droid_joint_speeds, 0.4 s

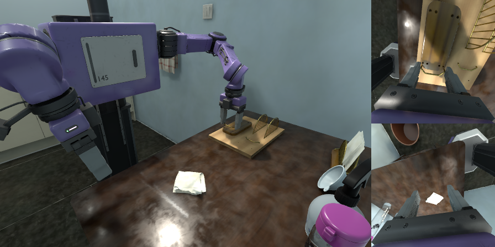R joints 140 64 40 128 -47 -75 -13, 405 -203 179, 3 24 -97, -99 10 0, 69. L joints 84 88 78 130 -74 -92 -20, 364 338 60, 0 0 -100, 100 0 0, 61. Torso joints 690. Base. Camera 757 -278 419, -66 60 -45, 68 73 -1

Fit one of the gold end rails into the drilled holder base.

[0.00, 0.00, 0.00, 0.00, 0.00, 0.00, 0.00, 0.26, -0.03, -0.03, -0.04, -0.03, -0.08, 0.08, -0.04, 0.40, 0.000, 0.000, 0.000, 0.000]
